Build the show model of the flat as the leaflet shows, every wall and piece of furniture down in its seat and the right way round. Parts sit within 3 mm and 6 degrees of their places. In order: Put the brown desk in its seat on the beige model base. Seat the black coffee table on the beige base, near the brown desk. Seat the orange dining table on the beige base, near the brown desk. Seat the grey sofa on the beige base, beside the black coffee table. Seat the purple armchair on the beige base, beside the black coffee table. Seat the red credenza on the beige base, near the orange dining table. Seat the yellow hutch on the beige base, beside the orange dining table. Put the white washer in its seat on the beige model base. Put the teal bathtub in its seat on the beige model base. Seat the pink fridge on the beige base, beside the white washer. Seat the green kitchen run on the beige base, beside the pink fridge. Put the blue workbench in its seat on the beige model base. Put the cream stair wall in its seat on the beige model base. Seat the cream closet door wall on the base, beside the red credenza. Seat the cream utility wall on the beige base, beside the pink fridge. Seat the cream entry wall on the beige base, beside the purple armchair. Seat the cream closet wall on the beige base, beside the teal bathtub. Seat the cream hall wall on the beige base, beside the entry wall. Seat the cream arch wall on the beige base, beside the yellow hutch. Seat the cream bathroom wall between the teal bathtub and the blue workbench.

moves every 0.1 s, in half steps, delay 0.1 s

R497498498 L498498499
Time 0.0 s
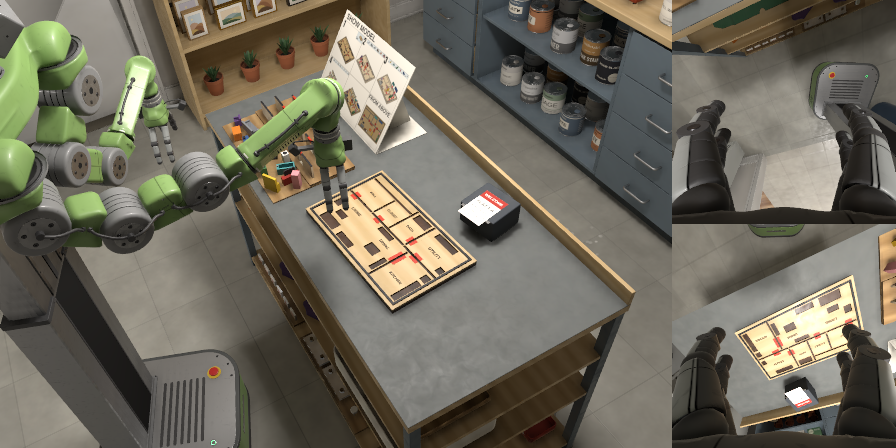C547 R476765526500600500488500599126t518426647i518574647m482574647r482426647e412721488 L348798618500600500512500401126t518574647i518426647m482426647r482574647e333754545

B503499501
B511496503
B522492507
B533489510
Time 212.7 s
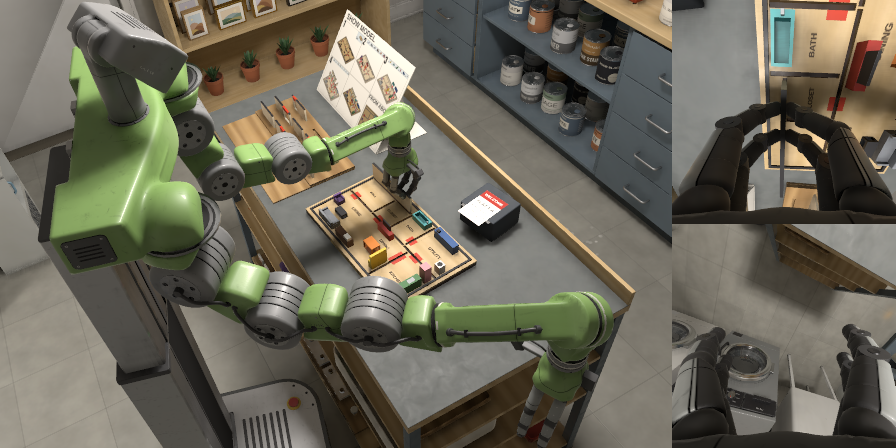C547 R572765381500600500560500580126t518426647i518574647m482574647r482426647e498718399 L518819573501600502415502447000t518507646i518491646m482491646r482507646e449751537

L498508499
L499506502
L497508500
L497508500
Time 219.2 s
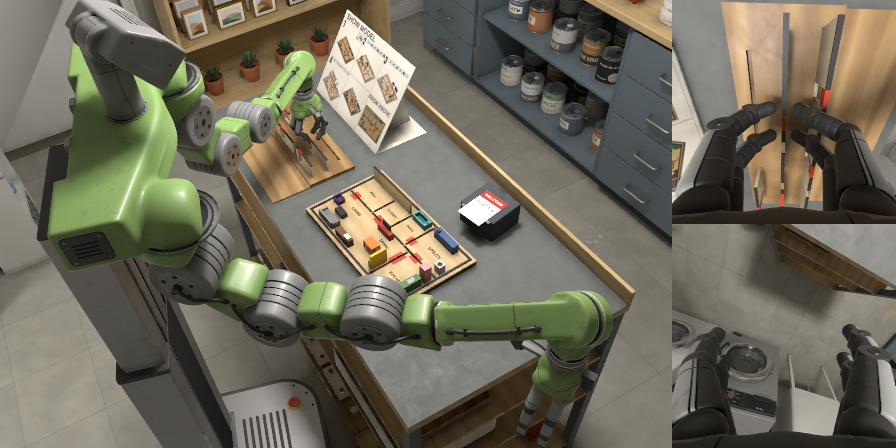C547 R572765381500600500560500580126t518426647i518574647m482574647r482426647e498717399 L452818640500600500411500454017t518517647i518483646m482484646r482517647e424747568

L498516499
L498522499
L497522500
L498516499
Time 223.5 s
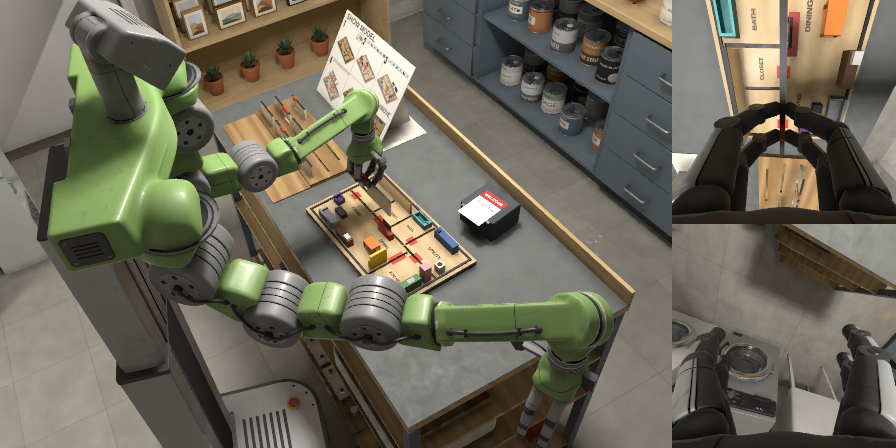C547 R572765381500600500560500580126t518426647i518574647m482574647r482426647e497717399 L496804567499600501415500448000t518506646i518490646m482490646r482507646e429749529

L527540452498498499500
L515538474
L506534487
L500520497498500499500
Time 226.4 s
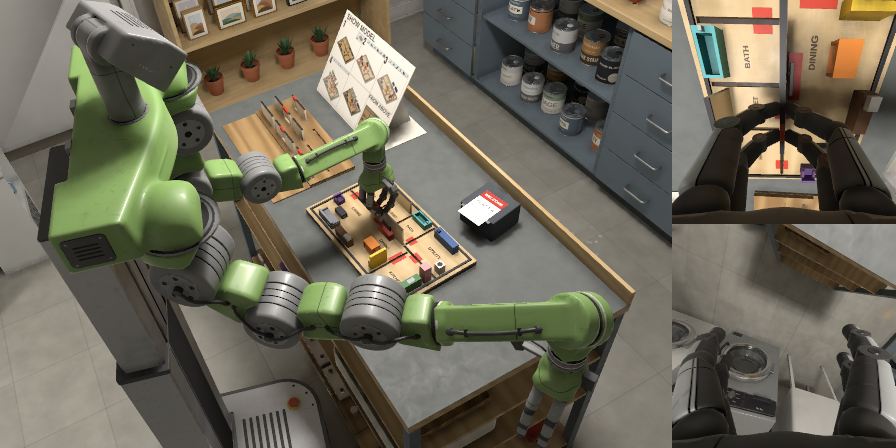C547 R572765381500600500560500580126t518426647i518574647m482574647r482426647e497716399 L502820558502600498415500448000t518506646i518490646m482490646r482507646e431755526

L497504500
L496504502
L496504505
L496506505
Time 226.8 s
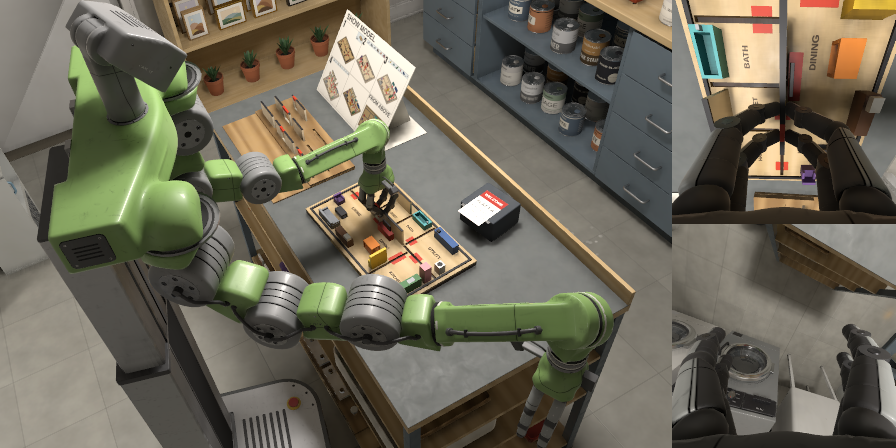C547 R572765381500600500560500580126t518426647i518574647m482574647r482426647e497716399 L502821559502600498415501448000t518506646i518490646m482490646r482507646e431756526

L497508500502500501500
L496510499503500503500
L497512497
L498512499500500503500
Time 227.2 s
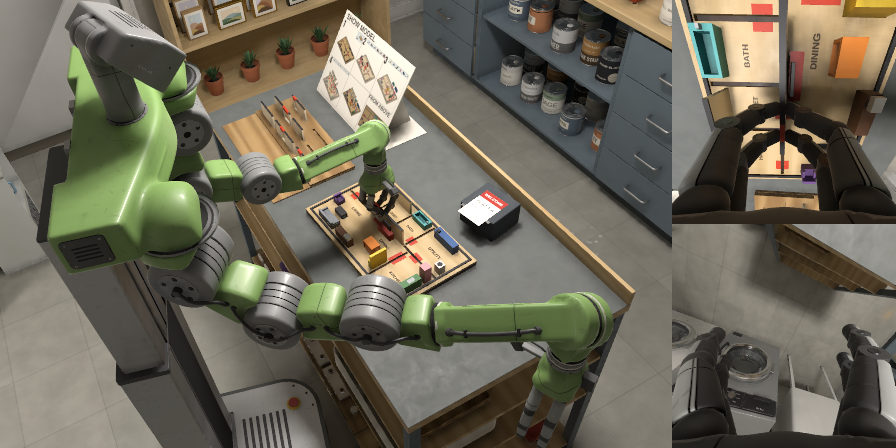C547 R571765381500600500560500580126t518426647i518574647m482574647r482426647e497716399 L502821559501600500415501448000t518506646i518490646m482490646r482507646e431756526

hold
hold
hold
hold
L494504498
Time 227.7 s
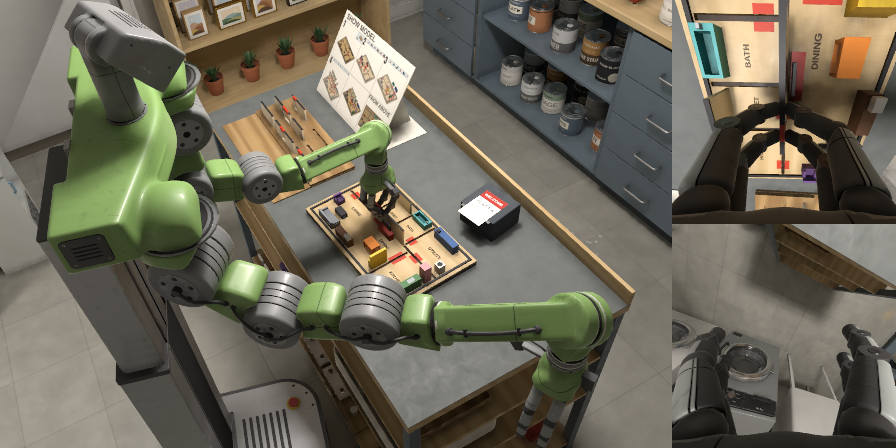C547 R572765381500600500560500580126t518426647i518574647m482574647r482426647e497716399 L502821559501600500415500448000t518506646i518490646m482490646r482507646e432756527

L494496498
L496494499
L497492500
hold
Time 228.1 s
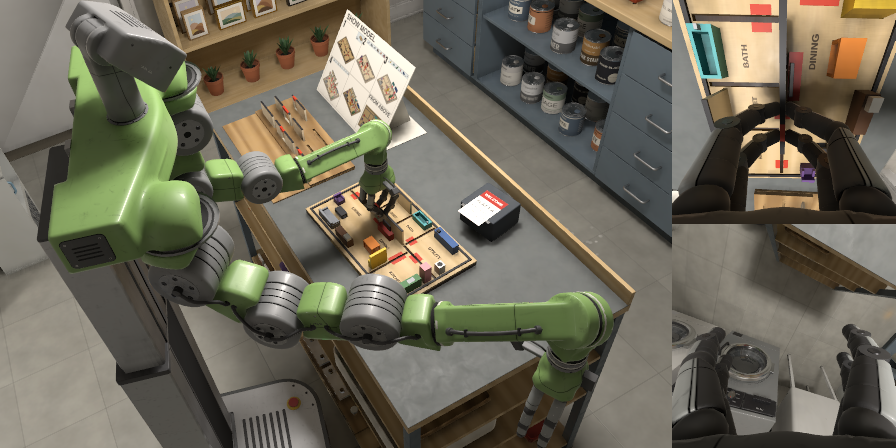C547 R572765381500600500561500580126t518426647i518574647m482574647r482426647e497716399 L502821558500600500415500448000t518506646i518490646m482491646r482507646e431755526

hold
hold
hold
hold
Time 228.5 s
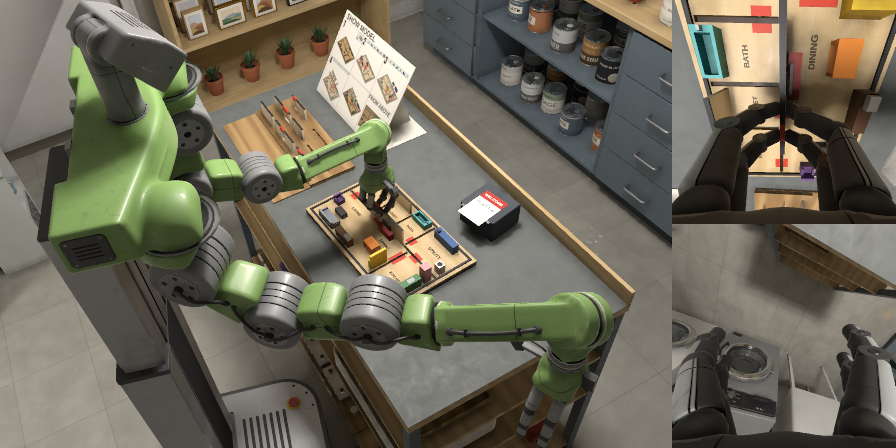C547 R572765381500600500561500580126t518426647i518574647m482574647r482426647e497716399 L502820558500600500415500448000t518506646i518490646m482491646r482507646e431755526

hold
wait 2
L499498502498500499500
L500498503497502497500
hold
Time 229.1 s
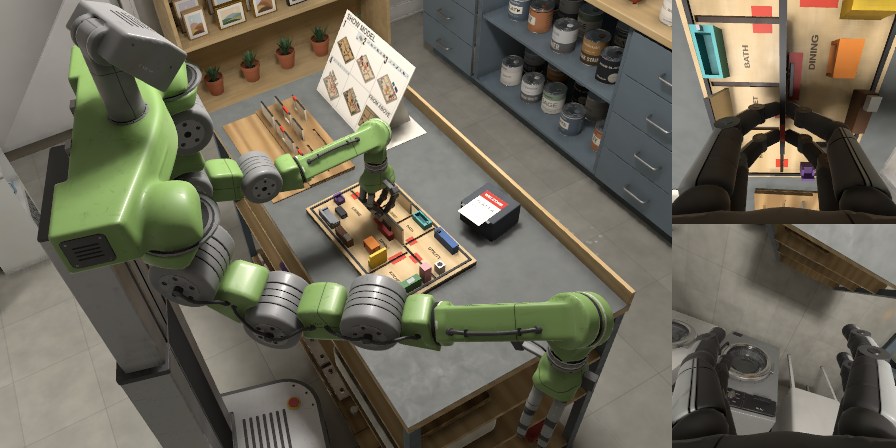C547 R572765381500600500560500580126t518426647i518574647m482574647r482426647e497716399 L502820558500600499414500448000t518506646i518490646m482491646r482507646e431755526

L497500503498500499500
L496502502
L497506500
L497506500
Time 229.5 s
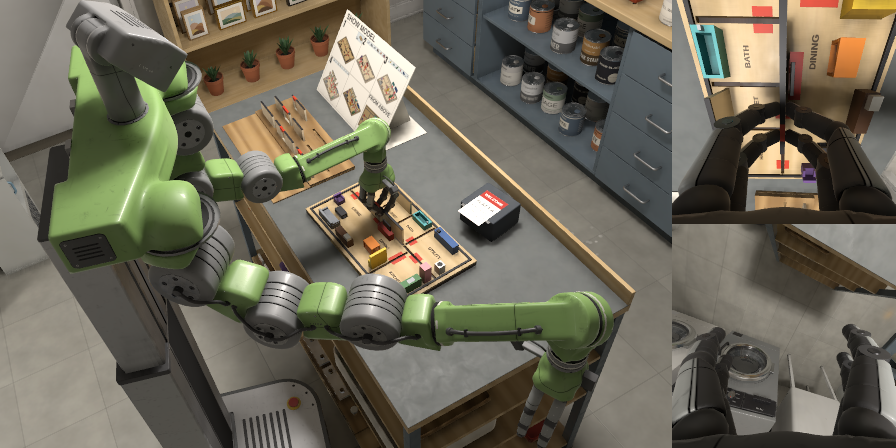C547 R572765381500600500560500580126t518426647i518574647m482574647r482426647e497716399 L502820559501600498414500448000t518506646i518490646m482491646r482507646e431755527

L497504500
L497504500
L498504499503500500500
L498504499
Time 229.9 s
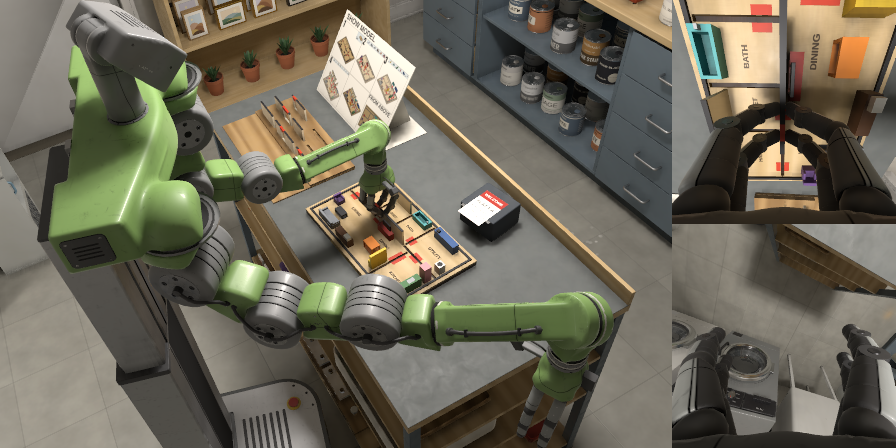C547 R572765381500600500560500580126t518426647i518574647m482574647r482426647e497716399 L502822559501600498414500448000t518506646i518490646m482491646r482507646e431756527

L498506499
hold
hold
hold
Lt500493497i500510496m500510496r500492497
